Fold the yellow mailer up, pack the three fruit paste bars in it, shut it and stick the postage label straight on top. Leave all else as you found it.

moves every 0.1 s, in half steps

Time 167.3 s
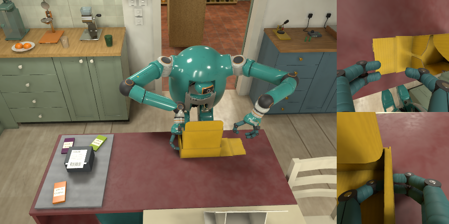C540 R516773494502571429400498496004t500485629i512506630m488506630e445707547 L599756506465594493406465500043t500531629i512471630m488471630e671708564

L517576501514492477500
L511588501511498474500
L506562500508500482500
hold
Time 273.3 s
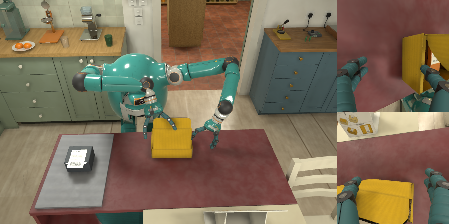C540 R490727482526584452404522486126t500425645i512574646m488574646e399674511 L546764501457589483410458506109t500566644i512440647m488440647e587691581

R502520568508504506500 Lt500491503
R500516569509504508500 L498514504t500490503
R502518571512504508500 Lt500489503
R502520568514504509500 Lt500488503
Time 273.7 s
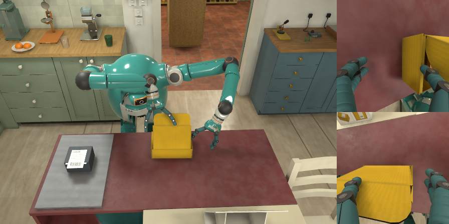C540 R489731499520589458402518491126t500425645i512574646m488574646e403673512 L546764501457588483410457506108t500565645i512440647m488440647e587690581

R500524567515502511500 Lt500488503
R501526564515502511500 Lt500487503
R502530562515502511500t500499500e528500507
R501536561516502509500 Lt500486503
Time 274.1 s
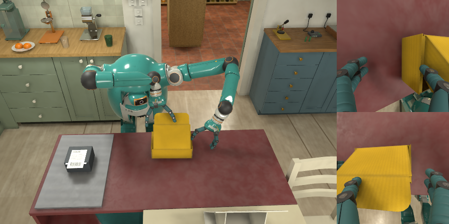C540 R489737513512594468401511495126t500425645i512574646m488574646e409673513 L546764501456588483410457506107t500564645i512440647m488440647e587690581

R501542558519504512500
R503542551519504515500t500500501 L500514503t500485503
R506540537516502515500 L503500503t500485502
R507538526513502515500 L504482502
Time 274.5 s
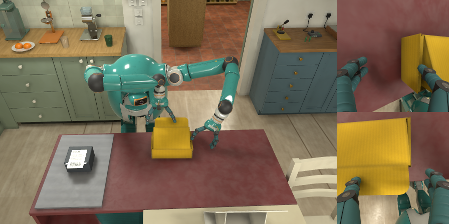C540 R490746523502598479400502499126t500424646i512574646m488574646e417677514 L546762501457589483410457506101t500558646i512440647m488440647e587690581

R509536519509502513500 L515470492499506496500
R510536518509502513500 L522464483494514502500
R512536513508502512500t500502500 L510474481492522509500t500507499
R511536509505500512500 L493486480492530512500t500511499
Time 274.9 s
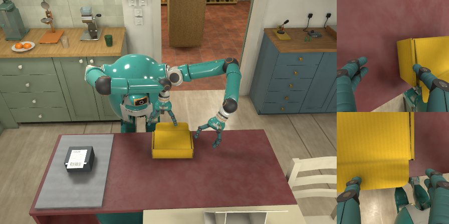C540 R491753526493599485400493500126t500425646i512574646m488574646e424681515 L549756498453587485412455516093t500551647i512440647m488440647e587691580

R505524506504500507500 L483494478491532514500
L480496478491532514500t500506499
L479496479491532514500
L479496479491532516500
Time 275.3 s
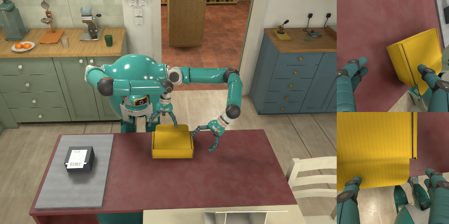C540 R492755527490599486400490500126t500425646i512574646m488574646e427683515 L544755493440580493425448542104t500561646i512440647m488440647e589704573

L480496478491532516500
Rt500499500 L480496478492530515500
L479496479491530514500
L479496479489532515500
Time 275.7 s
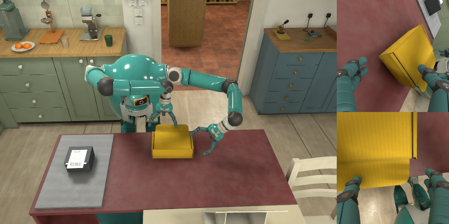C540 R492755527490599486400490500126t500425646i512574646m488574646e427683515 L540754490432573501441444559104t500561646i512440647m488440647e587715563

L479496479491532516500
L477496477492532515500
L471498480491530514500
Rt500500499 L461502484491526511500
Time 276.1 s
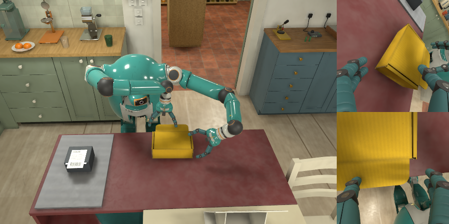C540 R492755527490599486400490500126t500425646i512574646m488574646e427683515 L533752485425565514466444576104t500561646i512440647m488440647e582723552

L438508491491514505500e484514476
L412514498492504500500e492510491
L399518501492500497500e493512493
L404520503493500498500
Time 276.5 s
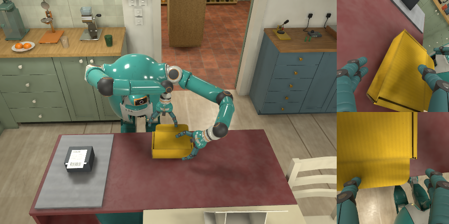C540 R492756527490599486400490500126t500425645i512574646m488574646e427683515 L515756484426566514469449580104t500561646i512440647m488440647e579726548

L440510502
L480502502
Rt500500501
hold
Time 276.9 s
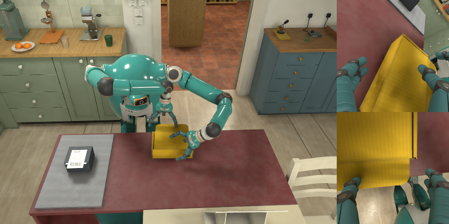C540 R492755527490599486400490500126t500425645i512574646m488574646e427683515 L510756485426566513469450581104t500561646i512440647m488440647e578728547

Rt500501501 L500502500499500499500
R503502500 L500506503489500494500
R504502502 L501510507479500492500
R504502504 L502510509474500491500
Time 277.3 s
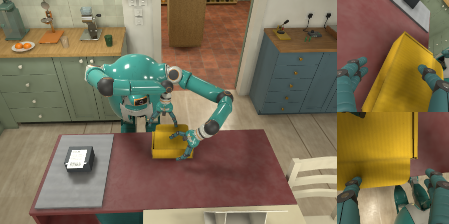C540 R492755527490599486400490500126t500426646i512574646m488574646e427683515 L510758485429570506467459585104t500561646i512440647m488440647e580727549

R504502504 L502510509474500491500
R504502504 L501512510475500490500
R504504504500500503500 L501510510476500492500
R504516502500502506500t500499499 L500506506485500495500
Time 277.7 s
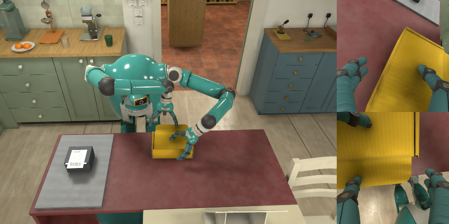C540 R493756528490598486401490501126t500426646i512574646m488574646e428683516 L510759487433574493465478591104t500562646i512440647m488440647e584725556

R503528500500502508500
R503536497501500510500 Lt500499500
R503540497501500510500t500499500 L500510503
R502540496501502513500t500501501
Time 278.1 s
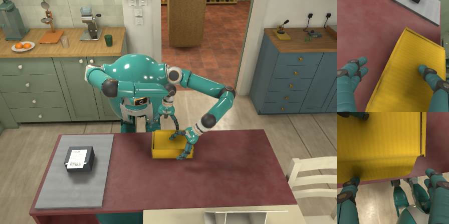C540 R494762528486598486401486501126t500422644i512574646m488574646e431686516 L510759487433574493465477591105t500562645i512440647m488440647e584725557

R501538499499502514500
R500538500t500504502
R497536497t500506502
R498526494t500507503 Lt500499501
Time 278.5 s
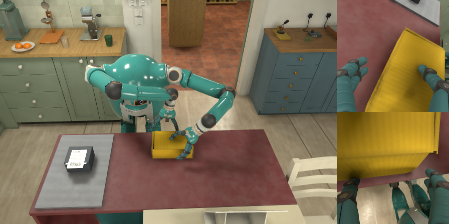C540 R494769529482597486402481501126t500424645i512574646m488574646e435691517 L510759487433574493465477591105t500562645i512440647m488440647e584725557

R499510493500504506500
Rt500504502 Lt500498501
hold
R499498493 L500510503500502497500
